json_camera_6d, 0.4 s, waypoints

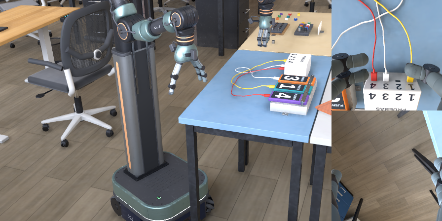R 76 -93 1524, 7 89 45, 76 -34 55, 126, tips 0 -75 146, 12 74 147, -12 74 147. L 476 -314 2105, 6 90 44, 43 -42 80, 45, tips 0 32 130, 12 -30 131, -12 -31 131. Base. Camera 839, -7 -89 -45
{"right": {"position": [0.076, -0.093, 1.524], "rotation": [-0.642, -0.305, 0.703, 0.764, -0.336, 0.551], "gripper": 0.126, "thumb": [0.000, -0.075, 0.146], "index": [0.012, 0.074, 0.147], "middle": [-0.012, 0.074, 0.147]}, "left": {"position": [0.476, -0.314, 2.105], "rotation": [-0.901, -0.142, 0.410, 0.430, -0.422, 0.798], "gripper": 0.045, "thumb": [0.000, 0.032, 0.130], "index": [0.012, -0.030, 0.131], "middle": [-0.012, -0.031, 0.131]}, "base": [0.000, 0.000, 0.000]}

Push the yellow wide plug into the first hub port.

{"right": {"position": [0.076, -0.093, 1.524], "rotation": [-0.642, -0.305, 0.703, 0.764, -0.337, 0.551], "gripper": 0.126, "thumb": [0.000, -0.075, 0.146], "index": [0.012, 0.074, 0.147], "middle": [-0.012, 0.074, 0.147]}, "left": {"position": [0.444, -0.328, 2.089], "rotation": [-0.901, -0.146, 0.408, 0.430, -0.417, 0.800], "gripper": 0.046, "thumb": [0.000, 0.032, 0.130], "index": [0.012, -0.031, 0.131], "middle": [-0.012, -0.031, 0.130]}, "base": [0.000, 0.000, 0.000]}
